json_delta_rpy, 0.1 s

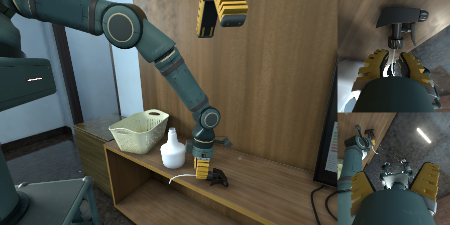R 579 -41 452, 0 0 -100, 0 -100 0, 87. L 600 151 41, -10 0 -100, -14 -99 2, 24. Camera 462 -367 411, 8 96 -28, 99 -10 -6

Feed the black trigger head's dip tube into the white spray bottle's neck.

{"left": {"position": {"x": -1.5, "y": 0.4, "z": -6.1}, "grip": 0.00}}
